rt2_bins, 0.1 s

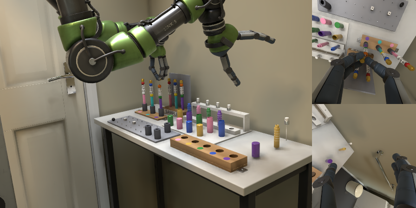R 578 -349 300, 78 -24 -58, 47 -39 79, 126, tips 0 -75 146, 12 74 147, -12 74 147. L 652 220 192, 1 -4 -100, -16 99 -4, 2, tips 0 10 145, 12 -8 147, -12 -10 147. Base. Camera -174 -952 416, 55 80 -24, 81 -58 -7

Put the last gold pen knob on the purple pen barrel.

0 128 128 128 128 128 128 0 128 128 128 128 128 128 128 128 128 128 130 125 128 128 128 255 128 128 128 128 128 128 128 128 128 128 128 128
